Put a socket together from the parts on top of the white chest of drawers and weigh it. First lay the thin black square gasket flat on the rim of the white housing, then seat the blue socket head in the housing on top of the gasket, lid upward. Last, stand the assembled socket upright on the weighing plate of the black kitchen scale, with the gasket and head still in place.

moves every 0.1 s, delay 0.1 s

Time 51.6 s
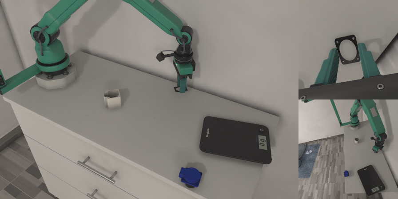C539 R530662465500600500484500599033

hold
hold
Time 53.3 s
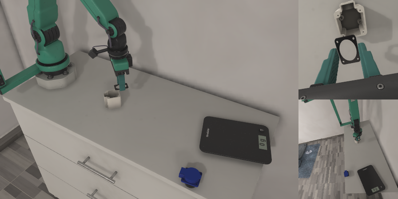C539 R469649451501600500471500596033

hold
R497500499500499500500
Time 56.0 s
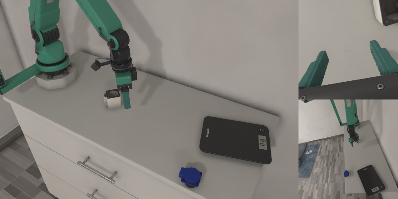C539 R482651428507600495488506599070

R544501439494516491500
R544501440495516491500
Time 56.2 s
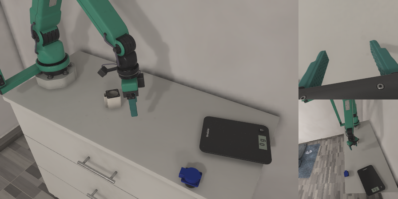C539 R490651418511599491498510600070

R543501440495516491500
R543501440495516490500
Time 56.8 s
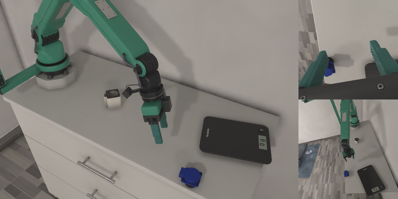C539 R512652388522595479527515595070

R535504452497509494500
R529506460498506496500
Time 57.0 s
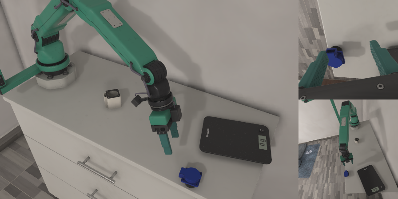C539 R519652378525594476533515593070

R523509469
R516510479
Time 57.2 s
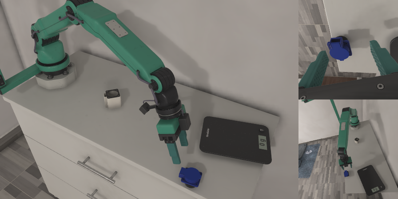C539 R524653372526593475537515592070

R509508488
hold
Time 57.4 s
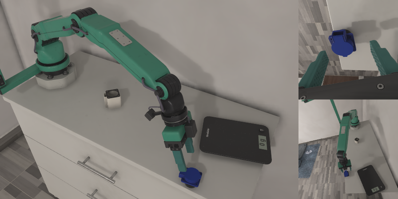C539 R526655369526593474538515591070

hold
hold
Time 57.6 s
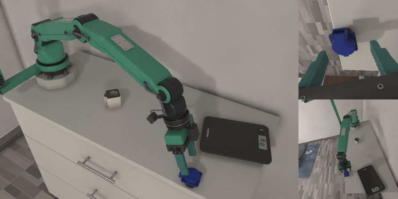C539 R527655368526593474538515591070

R500506495499500499500
R501512490
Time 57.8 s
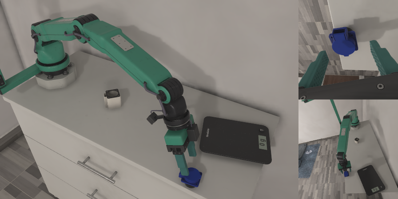C539 R527656368526593474538515591070

R502517489499501499500
R504517491499501499500
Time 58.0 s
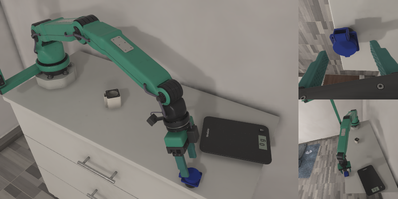C539 R527658366527593473538516591070

R505518493
R506518493
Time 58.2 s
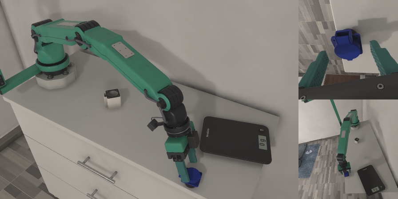C539 R528661364527592473539516591070

R505517495
R504513496
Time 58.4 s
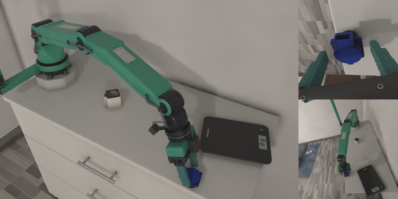C539 R529664363527592472539516591070

hold
R501503499
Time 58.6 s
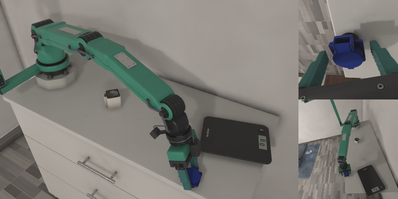C539 R529666363527592472539516591070

hold
hold
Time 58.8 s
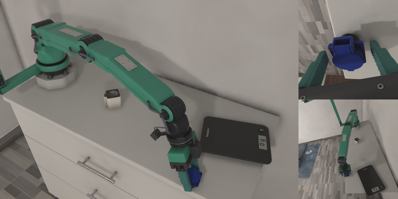C539 R529667363527592472539516591070

hold
R500500500500500500475
hold
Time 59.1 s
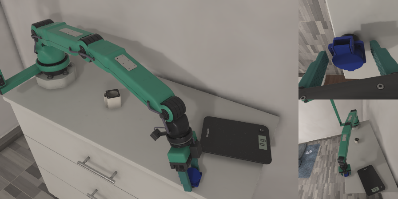C539 R529667363527592472539516591070

hold
hold
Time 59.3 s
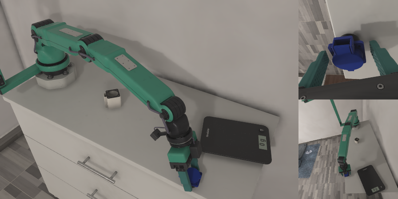C539 R529667363527592472539516591050

hold
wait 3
R497494505
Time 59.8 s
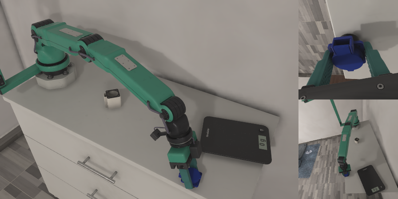C539 R529667363527592472539516591050

R493489510
R488488518499499500500
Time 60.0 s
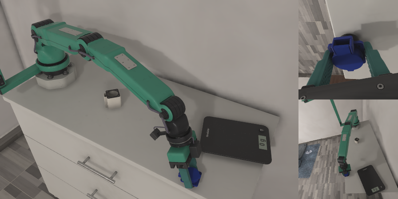C539 R529665364527592472539516591050

R483492523
R481495527500499500500
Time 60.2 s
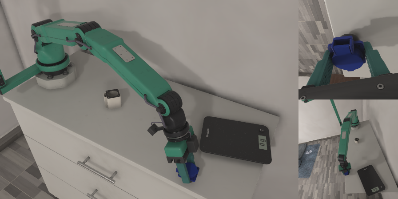C539 R526664367528592472538516591050

R478496531500499500500
R474498537
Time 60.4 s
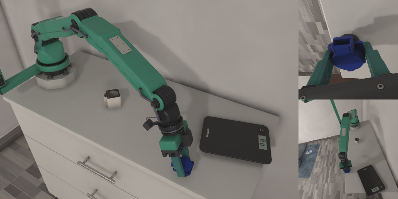C539 R523663372528592472538516591050

R470499542500498501500
R467502546
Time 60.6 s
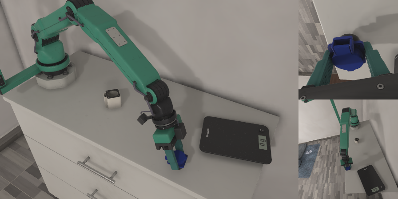C539 R518662379529592472537516591050

R466504547501498501500
R470508541
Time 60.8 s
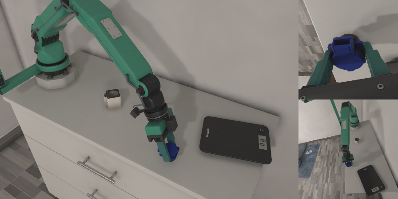C539 R512663387529592472536516592050

R478510532
R487510519
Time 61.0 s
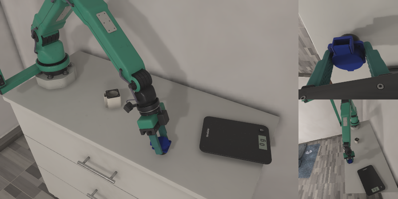C539 R507664393529592473535516592050

R494508509
R498505502500500500500
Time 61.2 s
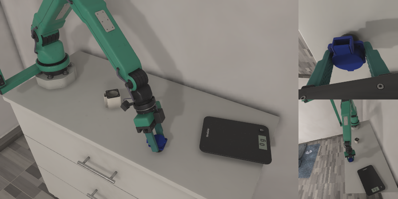C539 R506666395529592473535516592050

R500503500500500500517
hold
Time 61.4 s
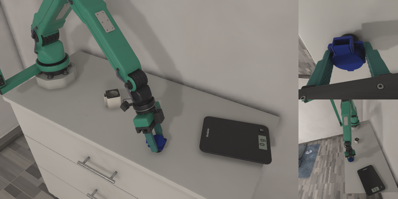C539 R506667395529592473535516592050

hold
hold
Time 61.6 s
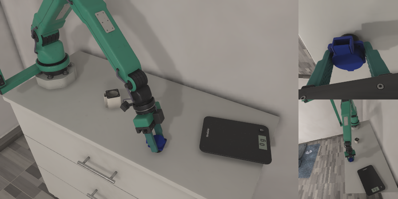C539 R506667395529592473535516592067

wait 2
R500499500501500501500
R499498501506500506500
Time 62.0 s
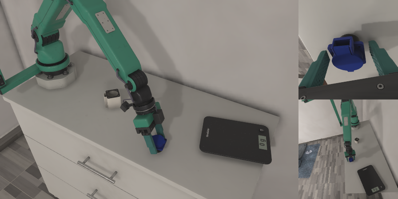C539 R506667395529592473535516592067

R499497501511501511500
R498496502514501514500
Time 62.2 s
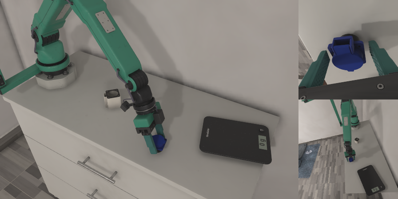C539 R506666395525594476535514593067

R498496502515502516500
R498495501516502516500
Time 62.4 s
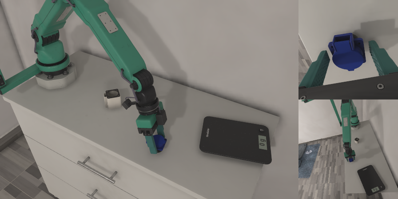C539 R505666395517597484534509593067

R499496501515502515500
R499497501510501510500
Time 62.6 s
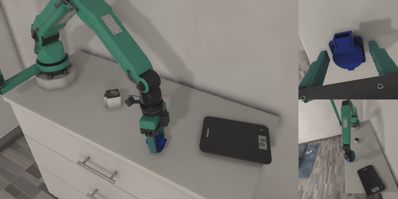C539 R505665395507600493535504594067

hold
hold
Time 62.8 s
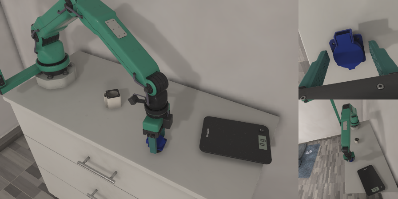C539 R505664395501600499535501594067

hold
hold
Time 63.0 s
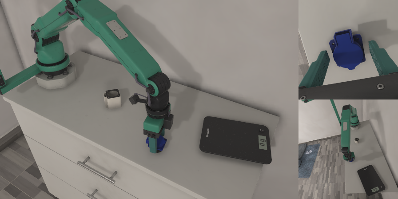C539 R505664396500600500535500594067

R500500500500500500479
hold
hold
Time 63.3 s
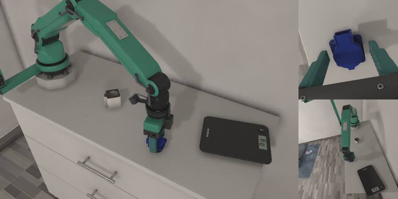C539 R505664396500600500535500594053

hold
hold
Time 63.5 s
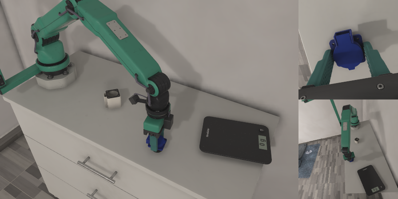C539 R505664395500600500535500594050

R500500499500500500495
hold
hold
R500500500
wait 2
R500493501
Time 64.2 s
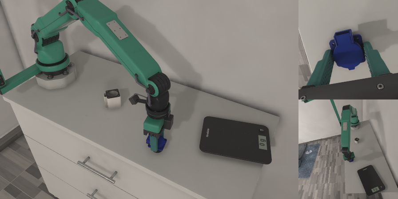C539 R505664395500600500535500594050

R498482503
R492470512500497500500
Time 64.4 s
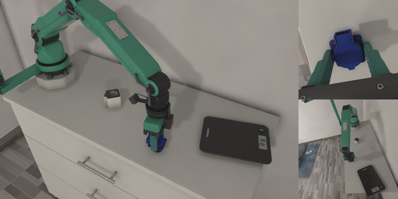C539 R505662396500600500535500594050

R483463524500493500500
R474465537501487501500
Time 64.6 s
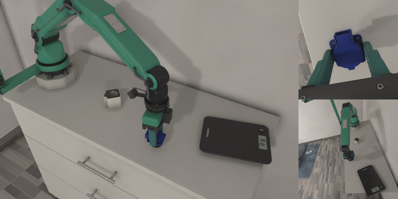C539 R503656399501600499533500595050

R467472546501483501500
R463480552501481501500
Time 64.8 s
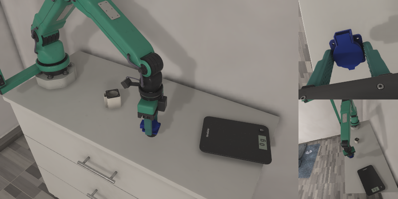C539 R497651406500600500524500597050

R461486555500480500500
R461489556500479500500
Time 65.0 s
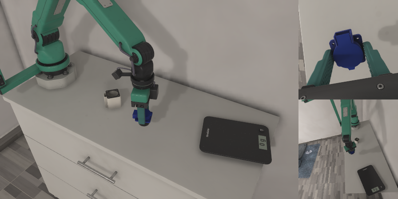C539 R491648415500600500512500599050

R460490556500479501500
R460490555501479501500
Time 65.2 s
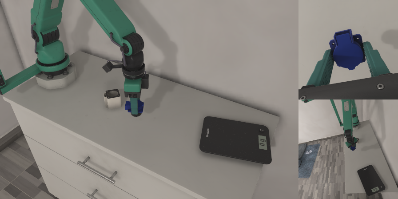C539 R484647424501600499500501600050

R460490555501479501500
R461492554500481501500
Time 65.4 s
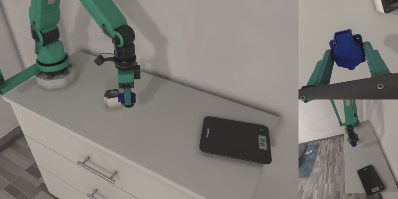C539 R477645434500600500488500599050

R462494553500484500500
R468497545500489500500
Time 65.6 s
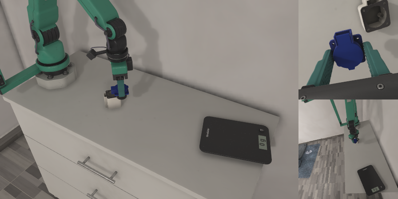C539 R470644443501600500477501597050

R476501535
R485503521
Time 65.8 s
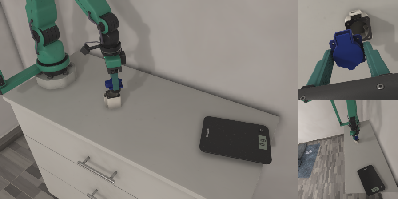C539 R466643449501600499473501596050

hold
R497501504
